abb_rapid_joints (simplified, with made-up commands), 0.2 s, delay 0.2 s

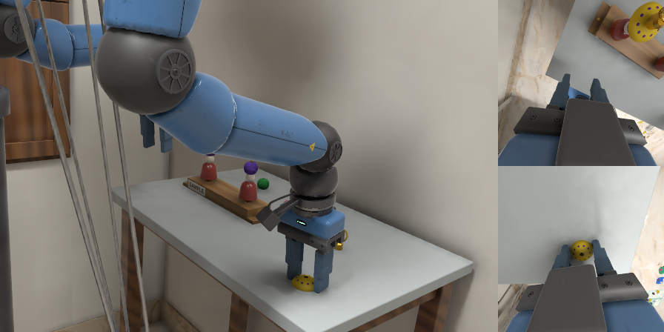R joints -5 -15 90 0 -68 -3, 344 -189 14, 11 2 -99, 14 -99 0, 43. L joints 14 -19 113 0 -87 4, 332 281 120, 12 4 -99, 32 -95 0, 41. Torso joints 830. Base. Camera -229 -681 411, 63 73 -28, 77 -63 9
T_ROB_R: MoveAbsJ [-5.5,-14.8,89.6,0.3,-68.2,-2.7], v10, fine, tool0;
T_ROB_R: g_MoveTo 43.0;
T_ROB_L: MoveAbsJ [14.2,-19.4,112.8,-0.4,-86.5,4.3], v10, fine, tool0;
T_ROB_L: g_MoveTo 40.8;
Set_torso [830.2];
Set_base [0.0,0.0,0.0];

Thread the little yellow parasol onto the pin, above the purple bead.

T_ROB_R: MoveAbsJ [-6.2,-15.2,91.7,0.2,-69.8,-1.9], v50, fine, tool0;
T_ROB_R: g_MoveTo 40.0;
